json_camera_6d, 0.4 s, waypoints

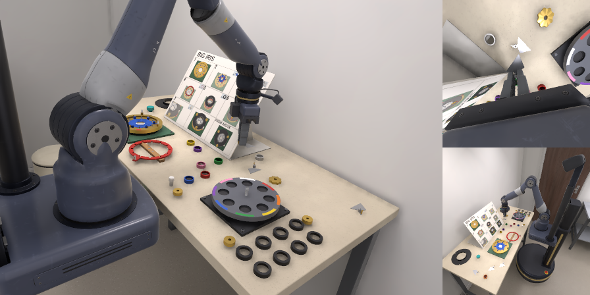R 62 -22 948, -9 90 42, 19 43 -88, 8. Base. Camera 468, 9 -90 -43
{"arm": {"position": [0.062, -0.022, 0.948], "rotation": [0.977, 0.003, 0.213, 0.191, 0.426, -0.884], "gripper": 0.008}, "base": [0.000, 0.000, 0.000]}

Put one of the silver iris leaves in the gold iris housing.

{"arm": {"position": [-0.084, -0.066, 1.009], "rotation": [0.995, 0.091, 0.032, -0.009, 0.421, -0.907], "gripper": 0.000}, "base": [0.000, 0.000, 0.000]}
